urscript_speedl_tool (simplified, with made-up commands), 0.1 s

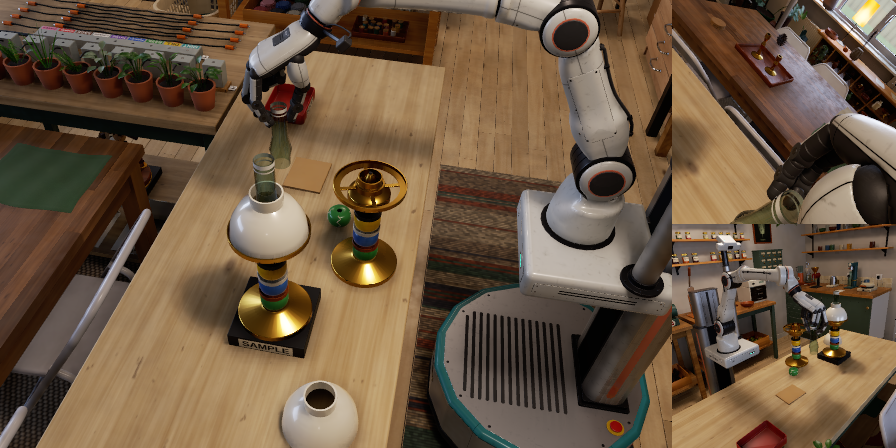R -103 751 1066, 1 100 -1, -99 1 -14, 25, tips 21 43 176, 33 88 178, 9 90 178, -14 61 79, -31 59 72. Base. Camera 1052, 1 71 71, 100 -2 0

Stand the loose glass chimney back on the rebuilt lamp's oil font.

speedl(in_tool([0.076, -0.083, -0.200, 0.00, 0.00, 0.00]), a=5)
rq_move(236)
set_thumb([0.000, 0.000, 0.000])
set_index([0.000, 0.000, 0.000])
set_middle([0.000, 0.000, 0.000])
set_ring([0.000, 0.000, 0.000])
set_little([0.000, 0.000, 0.000])
set_base([0.000, 0.000, 0.00])
